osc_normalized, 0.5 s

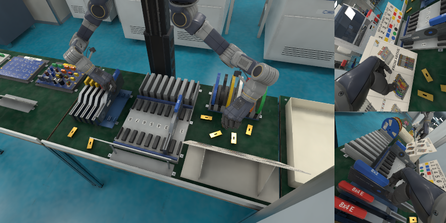R 329 -139 948, 0 0 -100, 1 100 0, 13, tips 15 33 124, 23 60 125, 7 60 125, -9 40 58, -21 40 53. L 439 502 1004, 12 12 -99, -71 70 0, 17, tips 15 -24 124, 15 -69 125, 6 -43 74, -10 -40 66, -22 -39 60. Base. Camera 927 424 1716, -55 -23 -80, -29 95 -7

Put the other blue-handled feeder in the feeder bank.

[0.118, 0.613, 0.082, 0.000, 0.000, 0.000, 1.00, 0.000, 0.000, 0.000, 0.000, 0.000, 0.000, 0.000, 0.000, 0.000, -0.002, 0.008, -0.006, -0.001, 0.003, -0.006, 0.002, 0.003, -0.002, 0.000, 0.000, 0.000, 0.63, 0.000, 0.000, 0.000, 0.000, 0.000, 0.000, 0.000, 0.000, 0.000, 0.000, 0.000, 0.000, 0.000, 0.000, 0.000, 0.000, 0.000, 0.000]
